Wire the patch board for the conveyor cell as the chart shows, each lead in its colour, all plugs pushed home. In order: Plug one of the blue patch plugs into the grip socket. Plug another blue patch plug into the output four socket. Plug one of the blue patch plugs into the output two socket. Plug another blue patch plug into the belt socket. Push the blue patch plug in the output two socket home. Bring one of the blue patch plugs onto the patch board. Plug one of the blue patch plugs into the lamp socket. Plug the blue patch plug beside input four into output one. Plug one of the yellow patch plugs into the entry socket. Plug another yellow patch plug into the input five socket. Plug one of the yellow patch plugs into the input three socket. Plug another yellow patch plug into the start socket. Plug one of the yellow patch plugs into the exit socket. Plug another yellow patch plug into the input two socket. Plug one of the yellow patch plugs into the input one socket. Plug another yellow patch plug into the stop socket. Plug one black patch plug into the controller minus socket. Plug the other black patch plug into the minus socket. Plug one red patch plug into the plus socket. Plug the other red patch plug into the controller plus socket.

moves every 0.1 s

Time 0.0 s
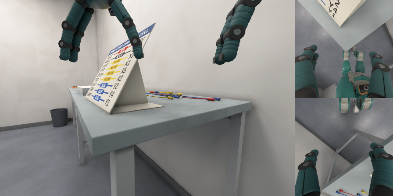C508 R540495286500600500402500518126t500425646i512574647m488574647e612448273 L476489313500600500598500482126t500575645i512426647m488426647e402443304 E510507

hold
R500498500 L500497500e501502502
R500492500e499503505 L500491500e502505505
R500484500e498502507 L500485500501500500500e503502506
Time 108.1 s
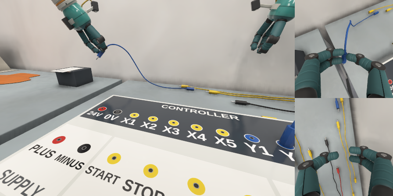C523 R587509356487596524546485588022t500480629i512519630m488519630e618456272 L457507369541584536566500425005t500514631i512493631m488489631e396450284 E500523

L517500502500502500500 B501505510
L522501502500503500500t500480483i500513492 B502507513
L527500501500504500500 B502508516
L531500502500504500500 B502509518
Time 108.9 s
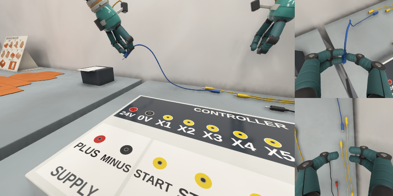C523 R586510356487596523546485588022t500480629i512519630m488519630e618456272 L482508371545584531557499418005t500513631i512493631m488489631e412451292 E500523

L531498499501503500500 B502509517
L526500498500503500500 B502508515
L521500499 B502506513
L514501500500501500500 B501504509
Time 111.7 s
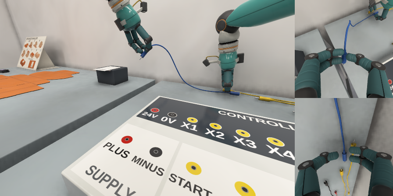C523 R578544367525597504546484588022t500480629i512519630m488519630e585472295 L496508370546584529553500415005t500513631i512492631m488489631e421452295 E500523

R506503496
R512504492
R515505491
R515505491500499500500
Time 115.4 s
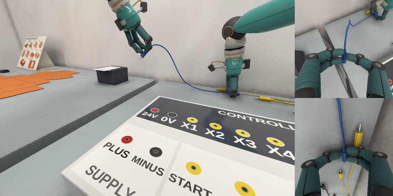C523 R583549365526597504545484588010t500485629i512512630m488512631e589475293 L496507370546584529553500415005t500513631i512492632m488489631e421452295 E500523

Rt500503500i500496500m500498500
Rt500499500i500495500m500501500
Rt500503498i500498498m500497498
Rt500510494i500492495m500491495
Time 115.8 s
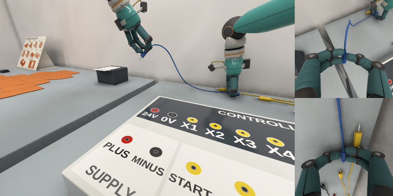C523 R583549365526597504545484588008t500485629i512510631m488511631e589475293 L496507370546584529553500415005t500513631i512492632m488489631e421452296 E500523

Rt500517489i500488492m500486492
R500500500t500518488i500485491m500484491 L499500500
R499494500t500518487i500485490 L496500500
R499486500t500517488i500485491 L492500500501500499500
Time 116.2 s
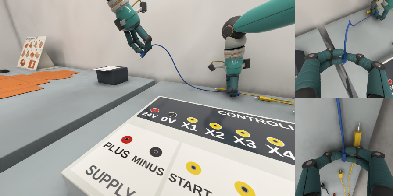C523 R583548365526597504545484588007t500487629i512510631m488511631e590474293 L495507370546584529553500415005t500513631i512492632m488489631e421452295 E500523

R497476500t500514491i500488493m500486493 L489500500
R494468501t500513492i500489493m500487493 L489501500501500498500
R488462502501501503500 L488500500
R483458503503502507500 L487501499501500498500
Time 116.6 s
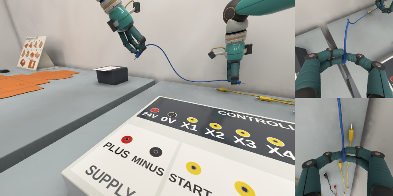C523 R580535365524597505546484588007t500487630i512510631m488511631e591468293 L490508370548582530553500415005t500513631i512492632m488489631e415453294 E500523

R478458505505503512500e506480496 L486501499
R474460507507503517500e509482494 L485501500501500498500
R472461509509503520500e511487494 L485500500501500498500
R472462509509504521500t500514491i500488492m500486492e512491492 L484501500501500498500
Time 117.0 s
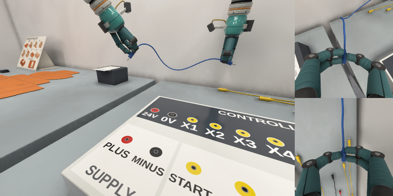C523 R568517368501599515553487584007t500487630i512510631m488511631e594460291 L484508370550581531553500415005t500513631i512492632m488489631e409454292 E500523

R471462509510504521500t500513491i500489492m500487492e512492492 L484501500501500498500
R471463509511503520500 L484501500501500498500
R471463508511503520500 L484500500501500498500
R471463508511503520500m500487493 L484501500501499498500
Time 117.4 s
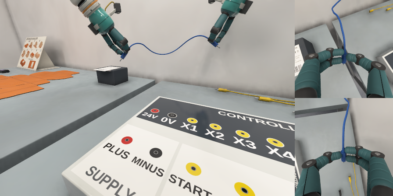C523 R554500373472591531561492579007t500487629i512510631m488511631e600458287 L476509370553578533553500415005t500513631i512492632m488489631e403456289 E500523

R470463509512502520500 L485500500
R471464509513502520500t500514491i500488492m500486492 L484501500501500499500
R471464508513503519500 L484501500502500498500
R470464508513503519500t500516489i500487490m500485491e507502495 L485501500502500498500
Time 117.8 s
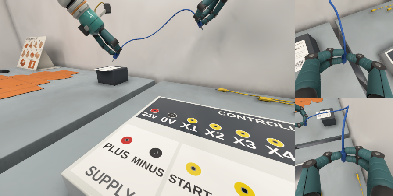C523 R540483377449572548566496575007t500487630i512510631m488511631e603459285 L470509370555576535554500416005t500513631i512492632m488489631e397457286 E500523

R470464509514502519500t500515490i500487491 L485501499501500498500
R470464509514502518500 L486500500e492500495
R469465509515502518500t500517488i500485489m500484490 L488500501501500499500
R470465509515502517500t500518487m500483489 L489501500501500498500
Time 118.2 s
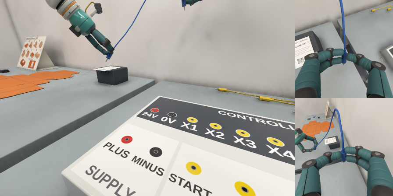C523 R526466381435543562569499573007t500487630i512510631m488511631e603461285 L464509370556575536554500416005t500513631i512492632m488489631e393458284 E500523

R474470508513502515500 L489501500
R478475506511501512500t500517488m500484490 L490500500501500499500
R488487504507501507500
R497496501t500514491i500488491m500486492
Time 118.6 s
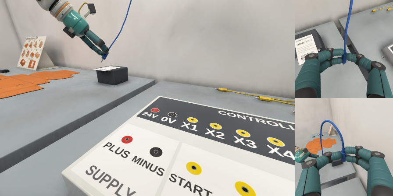C523 R517455384431521569570500571007t500487630i512510631m488511631e601463287 L460509370558573537553500415005t500513631i512492632m488489631e391459282 E500523

Rt500513492i500489492m500487493 L500500500
hold
hold
hold
B499501498
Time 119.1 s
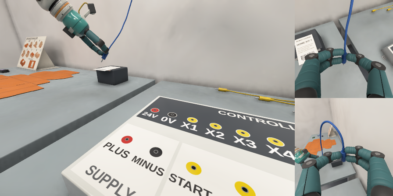C523 R517454384431520569571500571007t500487630i512510631m488511631e601464287 L460509370558573537553500415005t500513631i512492632m488489631e391459282 E500523

R500500500 B496503491
B492506482
B487510473
B483514464
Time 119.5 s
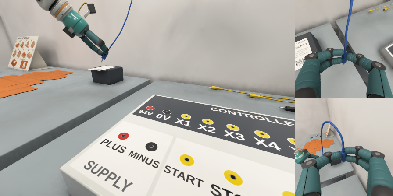C523 R517455384431521569571500571007t500487630i512510631m488511631e601463287 L460509370558573537553500415005t500513631i512492632m488489631e391459282 E500523

B479517455
B476520447
B474523441
B471526435
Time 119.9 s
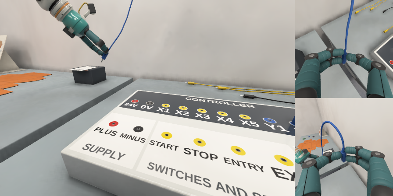C523 R517455384431520569571500571007t500487630i512510631m488511631e601464287 L460509370558573536553500415005t500513631i512492632m488489631e391459282 E500523

Li500512494m500519486 B469527430
B467529426
B466530423
B465531421
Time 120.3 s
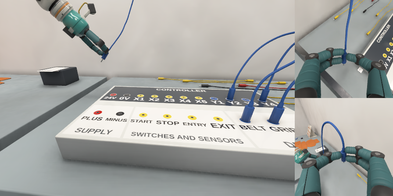C523 R517455384431520569571500571007t500487630i512510631m488511631e601464287 L460509370558573536553500415005t500513630i512492632m488489631e391459282 E500523

B465531421
B466531422
B467530423
B468529426
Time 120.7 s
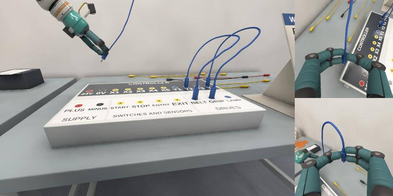C523 R517454384431520569571500571007t500487630i512510631m488511631e601464287 L460509370558573537553500415005t500513630i512492632m488489631e391459282 E500523

B469527430
B471525435
B474522441
B477519449
